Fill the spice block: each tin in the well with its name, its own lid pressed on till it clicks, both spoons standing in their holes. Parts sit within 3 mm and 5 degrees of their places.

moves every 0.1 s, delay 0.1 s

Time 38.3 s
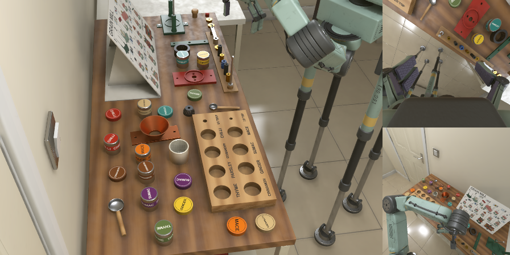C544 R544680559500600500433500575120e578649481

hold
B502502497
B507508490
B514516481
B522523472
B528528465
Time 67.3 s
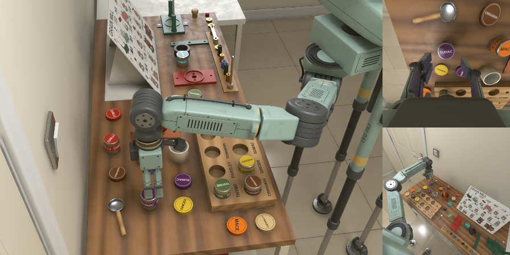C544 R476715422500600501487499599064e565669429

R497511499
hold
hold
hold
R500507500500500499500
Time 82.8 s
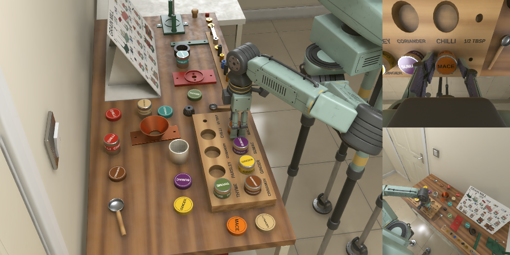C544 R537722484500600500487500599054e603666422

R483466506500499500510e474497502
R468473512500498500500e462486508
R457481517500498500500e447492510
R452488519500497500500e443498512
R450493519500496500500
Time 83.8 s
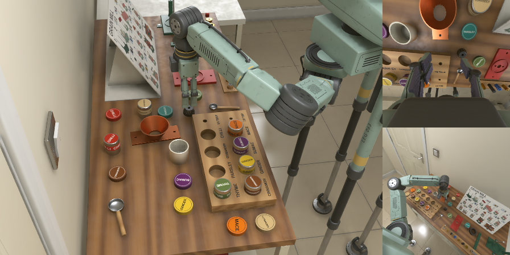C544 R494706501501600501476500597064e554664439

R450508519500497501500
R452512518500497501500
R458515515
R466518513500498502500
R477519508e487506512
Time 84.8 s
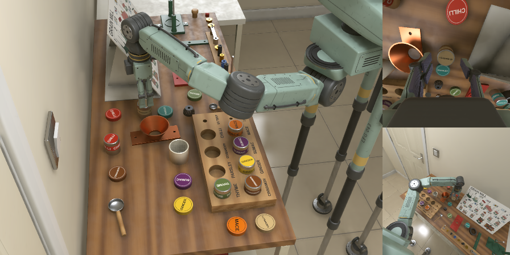C544 R465718513500600500470500595064e534670454

R500507499
R500515499
R500519499
R500518500
R500516500
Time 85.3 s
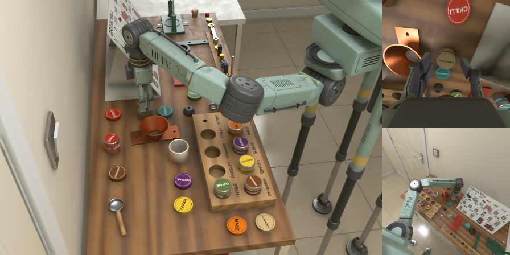C544 R465724512500600500470500595064e533673453

R500511500500500500471e499502500
R500506500
R500503500
hold
hold
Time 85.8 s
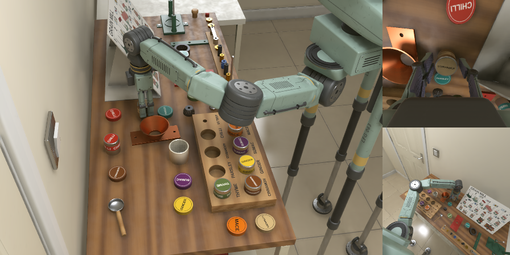C544 R465729513500600500470500595049e533674453

hold
hold
hold
R501491500
R503482499
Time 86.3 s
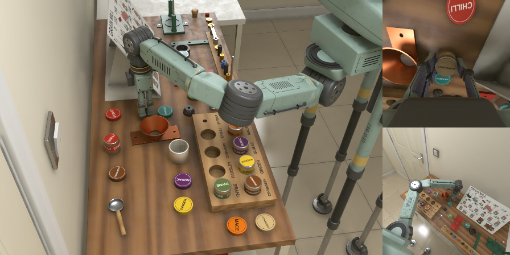C544 R465728512500600500470500595044e534674453

R513475497
R523472494501500500500e518484488
R535472488e527483480
R542475483502500500500e533487474
R545480479e538492470
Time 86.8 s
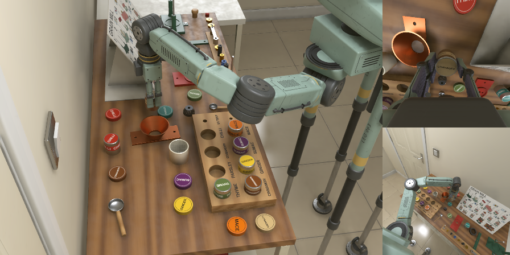C544 R477715509499600501470498595044e545666444

R544484476502500499500e540496471
R542487472503500499500e543501471
R542489467503500500500e547505470
R540492464503500500500e548510472
R537495461503500500500e549513475
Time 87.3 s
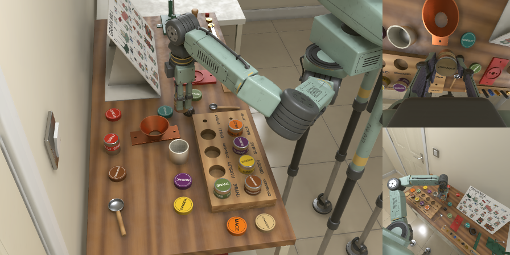C544 R500707493497600506470493595044e569667428

R532499459503500500500e547516479
R530502457502500500500e546519482
R526507456502500500500e544519486
R520512458e543506493
R513519467501500499500e534504496
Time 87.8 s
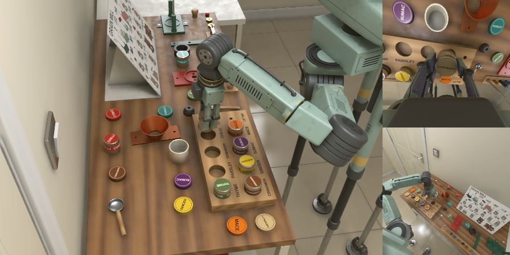C544 R516708470496599511470488595044e595676419

R507522480e519509497
R502520490
R501514497
R500507500
R500502500
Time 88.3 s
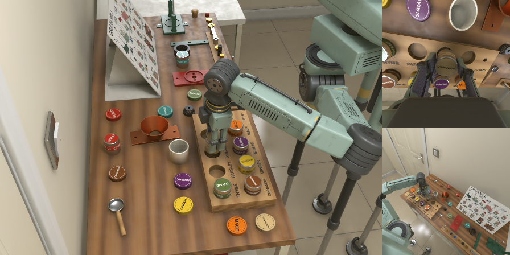C544 R519718462497599511470488595044e600680418

hold
hold
hold
R499502501500500501500
R499504500
R500504500
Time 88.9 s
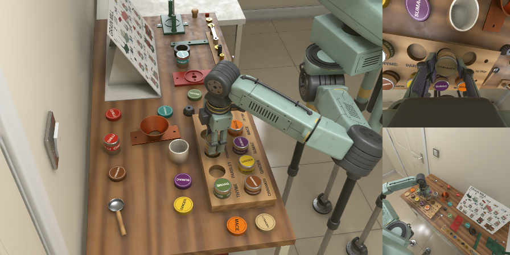C544 R519719462496599511470488595044e600680418

R500504500
R500503498
R501501497
R501501498498500499500
R500502501495500498500
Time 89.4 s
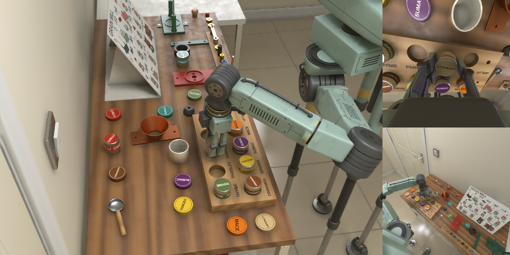C544 R519720462496599511470489595044e601681418

R499503502493500498500
R499504503493500498500
R499506502495500498500
R499507501
R499506501499500500500
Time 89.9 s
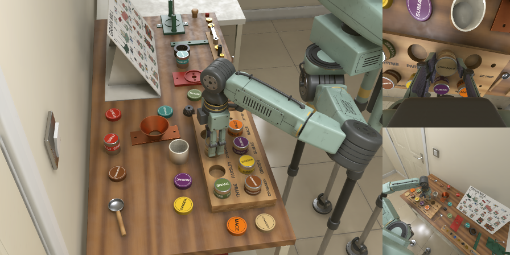C544 R519722463500600501470499595044e596677419

R500506501
R500506500
R500505500
R500503500
hold
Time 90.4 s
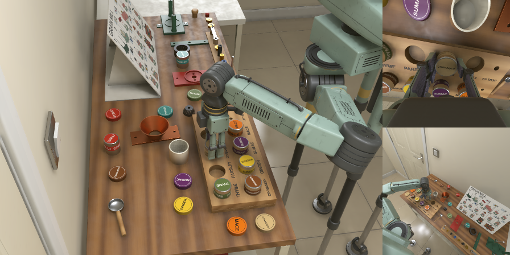C544 R519725463499600500470500595044e596678418

hold
R500500500500500500510
hold
hold
hold
hold
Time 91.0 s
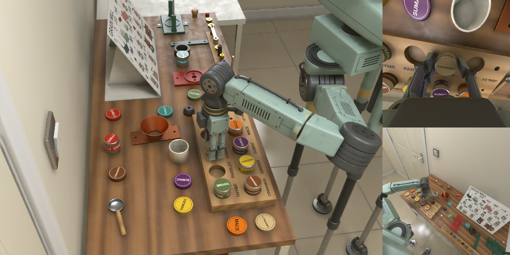C544 R519725463499600500470500595055e596678418

R500493500e500493502
R499483500
R496473501
R490466501500501500510
R475469502
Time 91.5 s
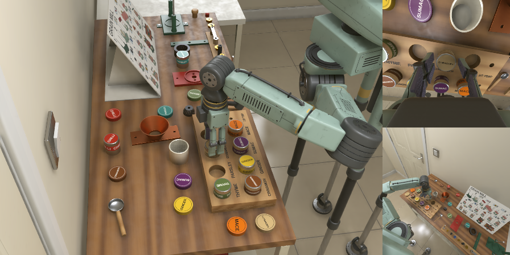C544 R517716463499600500470500595055e594673420

R460476505500502500500e462483511
R451484506500503500500e454486514
R448490506500503500500e452491516
R447495506500504500500e453496517
R446498506499505501500e453499519
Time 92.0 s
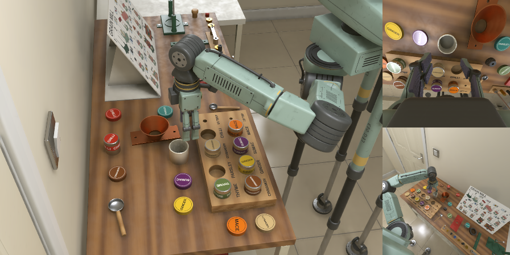C544 R494706466500600501475499597065e570667428

R447501506499505501500e455502521
R446504506499504501500e456504524
R446506506500504501500e456505527
R447508506500504501500e458507529
R448511505499503502500e459509531
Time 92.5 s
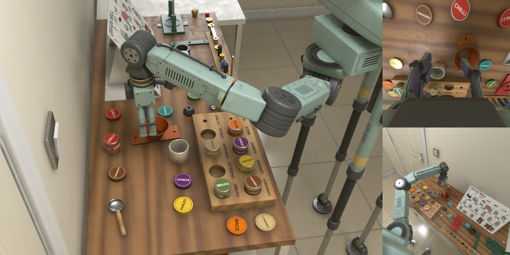C544 R466707470501600501483499599065e546669442

R451514505499502502500e462511532
R460517504499502501500e471512528
R471520503e479511521
R484519501
R493515500
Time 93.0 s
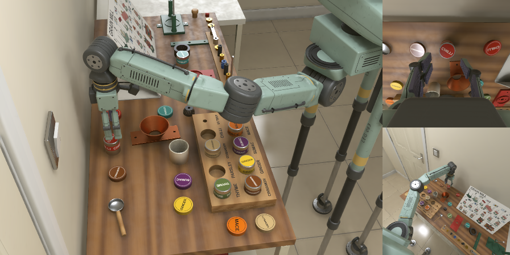C544 R445715473501600501486500599065e531675456

R499509499
hold
R500501500
hold
hold
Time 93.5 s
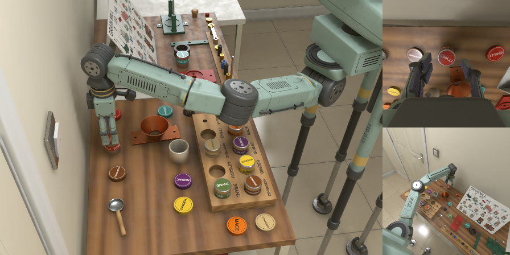C544 R444718473500600500486500599065e531676455

R499506500500501500500
R499513500
R499518500
R500519500
R500516500
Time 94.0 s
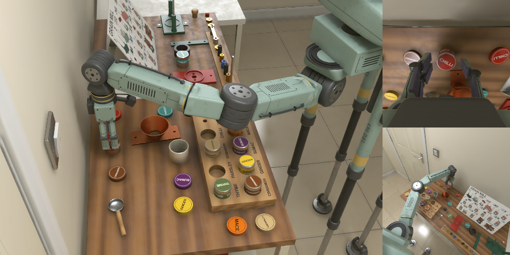C544 R444725473500600500487500599065e531680454

R500511500500500500471
R500507500
R500504500
R500502500
Re501497500
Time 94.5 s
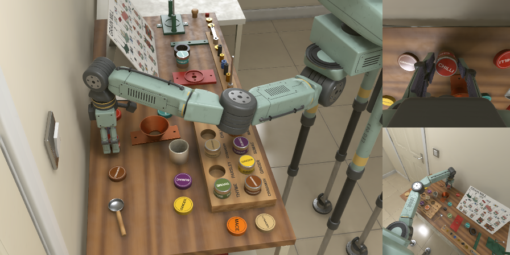C544 R444729473500600500487500599045e531682453

hold
hold
R500492500
R502483500
R511474501501500500500
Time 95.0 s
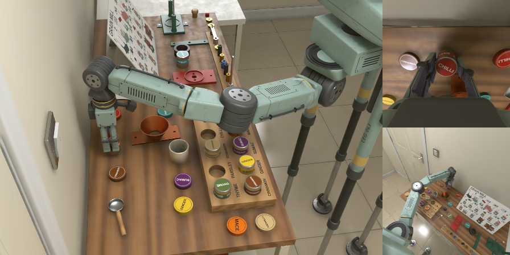C544 R444725473500600500487500599044e531679453

R522470502
R533472504501500500500e525483479
R541476505502500500500e532483474
R547479506503500500500e537488471
R550483506504500499500e536492473
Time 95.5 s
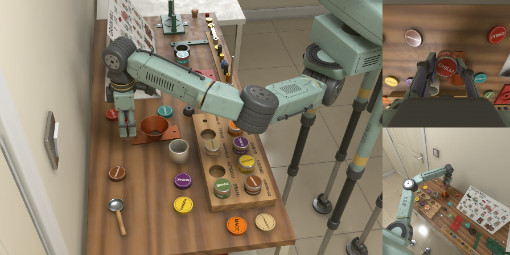C544 R463711475498600502487497599044e546671441

R550487506504500499500e535495476
R551489506504500499500e537497477
R551492506504500499500e537499479
R552495506504500499500e539501480
R552498506503500499500e539503482
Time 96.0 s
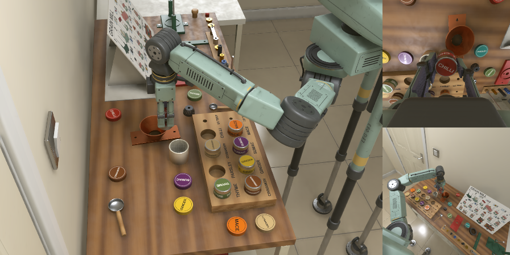C544 R490706478498600508487491599044e567670428

R551502506503500499500e538506484
R548507507503500499500e536509485
R544513506e534511487
R532519504502500499500e526513490
R519522502
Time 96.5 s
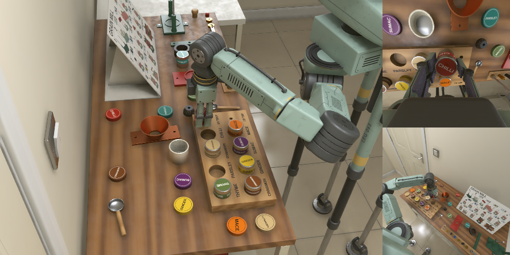C544 R514711480497599512487488598044e586674421

R508520501
R503515501
hold
R500502500
hold
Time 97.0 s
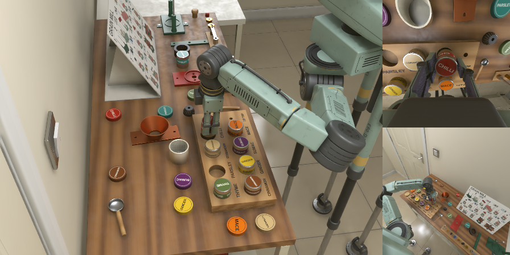C544 R516718481498599512487487598044e587678419

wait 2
R499501500
R499503500
R499504500
R500504500
R501502498
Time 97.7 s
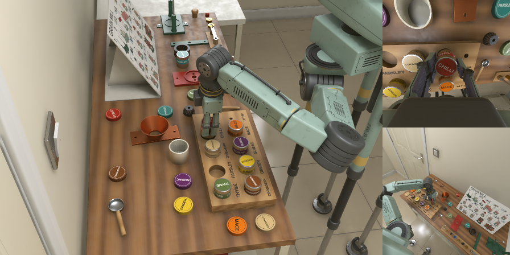C544 R516719481498599513487487598044e587679419

R501501497499500500500
R500501498497500500500
R499502501494500500500
R499503503493500499500
R500505503493500499500
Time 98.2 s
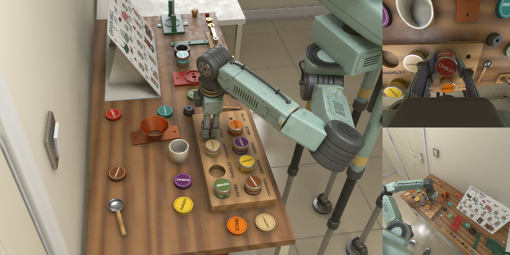C544 R516720480498600507487493599044e585676420

R500506502495500499500
R499506501497500499500
R499505500
R500506500
R500506500
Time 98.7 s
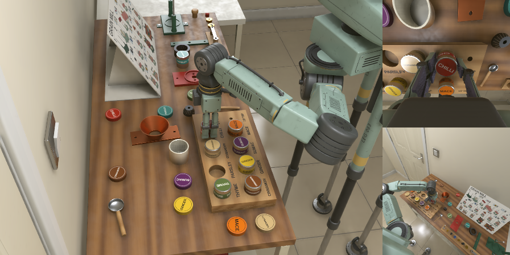C544 R516723481500600500487500599044e583675421

R500505500
R500503500
hold
hold
R500500500500500500510
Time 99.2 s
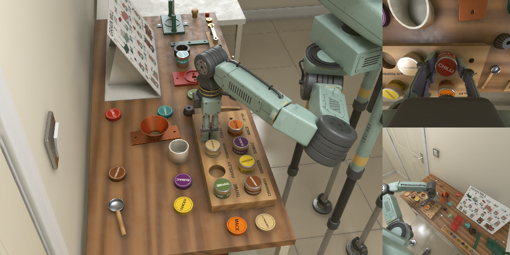C544 R516725481500600500487500599044e583676421

hold
hold
hold
hold
R500493500e502494501
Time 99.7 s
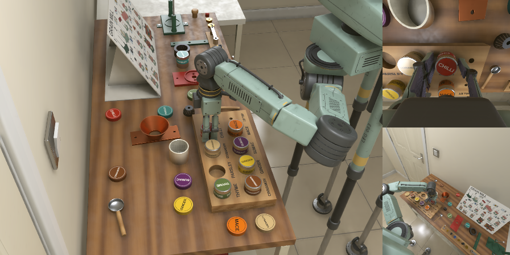C544 R516725481500600500487500599055e583676421

R500485500e502489503
R499475504
R498468509500498500510
R495470522500496500500
R492476536500495500500
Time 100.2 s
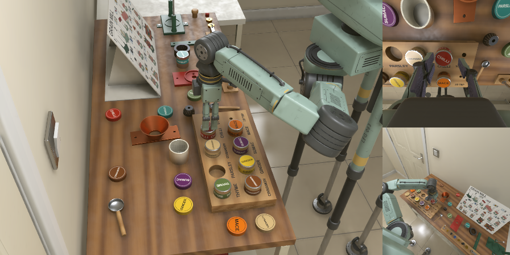C544 R515712486500600500484500599059e579667425

R490482545500494500500
R489486548500493500500e459489521
R490490549500492500500e455497523
R489494548501490500500e456500525
R489496549501489500500e458499528
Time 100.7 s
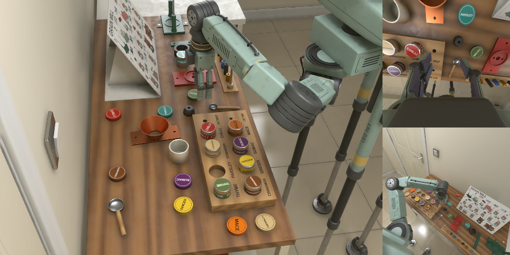C544 R510704512500600500470500595065e557661438

R490496549500488500500e459500530
R490497551500487501500e460500534
R489499549501487501500e463503535
R489501550501486500500e467500538
R489502549501487500500e468504540
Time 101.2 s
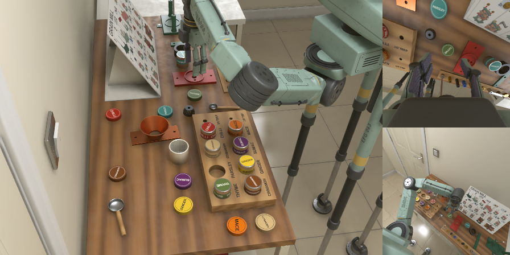C544 R504703539500600500447500585064e537661457

R489503550500488501500e470505542
R489505550500489501500e476500543
R490506550501490500500e482497543
R490508548501492500500e485499542
R489512546501493501500e483508541
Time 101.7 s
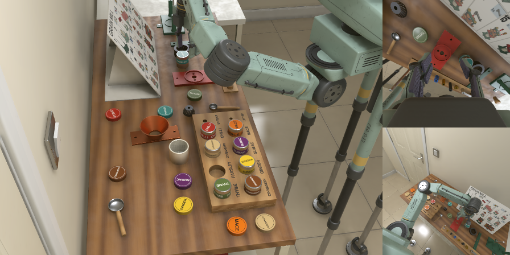C544 R499706567501600499432501573064e524661482

R490515543501494501500e481518539
R493519533501496501500e486518529
R495522521500497501500
R497519510
R498513503
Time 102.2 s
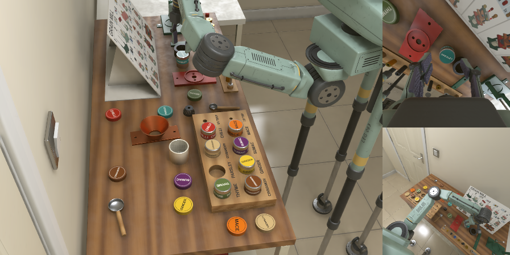C544 R496716582500600499426500567064e518669496

R499508500501500500500
hold
hold
hold
R501507500
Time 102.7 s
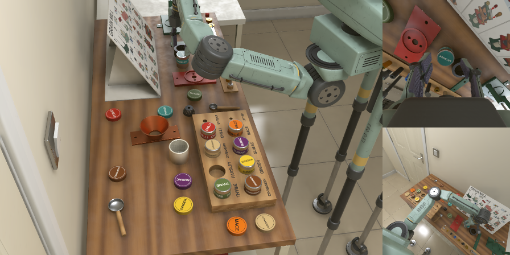C544 R495718583500600500426500567065e517670496

R501515499
R501519499
R501518500
R500515500
R500511500500500500471e500501498
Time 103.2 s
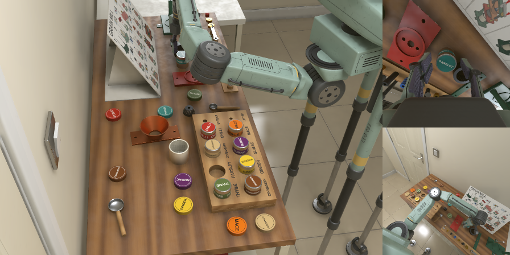C544 R496727582500600500426500567065e516674494

R500507500e500500499
R500503499
hold
hold
hold
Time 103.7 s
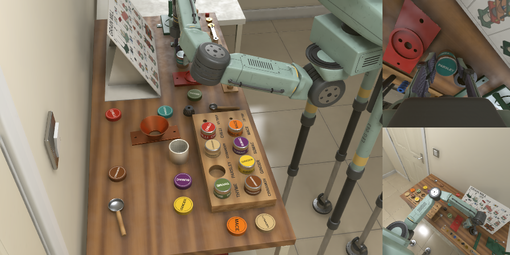C544 R496729582500600500426500567045e516675494

R500491499
R501482496
R503476485
R506474472
R508475459501500500500e514487461
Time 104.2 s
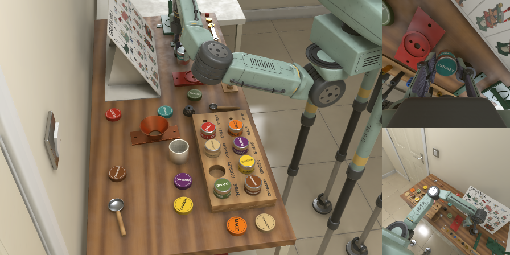C544 R497719576499600500426499567044e518671488

R510479452e518489454
R510483449500500500500
R510486449500500501500
R510487448
R511488446500500500500e528501455
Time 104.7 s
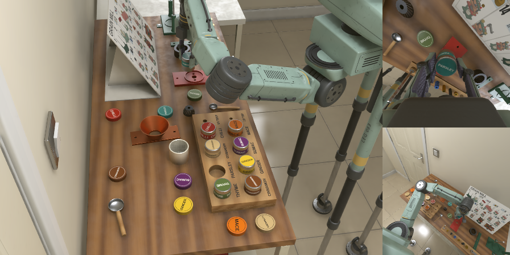C544 R502710548497600502426497567044e529668462

R511490447500500500500e531502456
R511491447501500501500
R510491447
R510492447501500500500e536509464
R510494446501500501500e547499465
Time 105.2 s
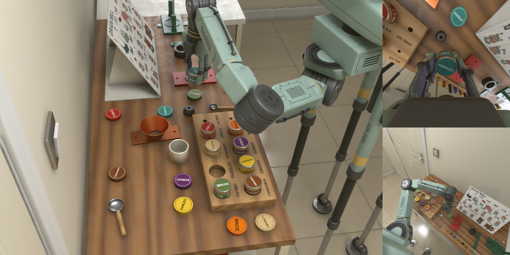C544 R508705519496600504426494567044e548672439

R511495446e549499468
R511495446500500501500e550500472
R510496446501500501500e551503475
R510497447501500501500e553498481
R511499447e552499485
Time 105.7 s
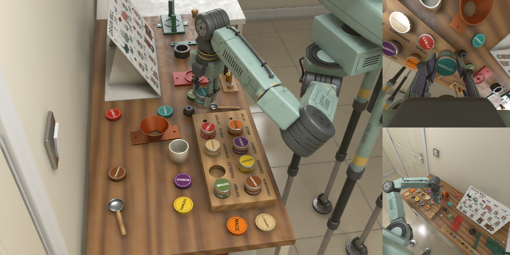C544 R513702490493600507426490567044e576672424

R511500447500500501500e550499489
R510502445e548501492
R510504446500500501500e542506494
R510507449e541503497
R510511449500500500500e536505498
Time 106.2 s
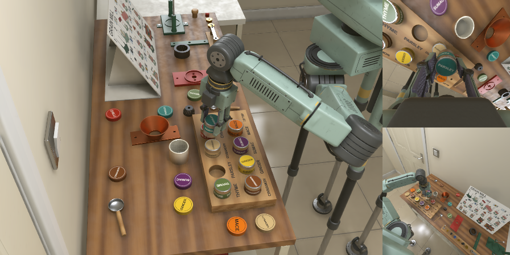C544 R519704460492599508427489567044e601674419

R509516454500500500500e527514497
R506523466e519519496
R504525479e512519496
R502521491e507514497
R500515498500500500500e503507499
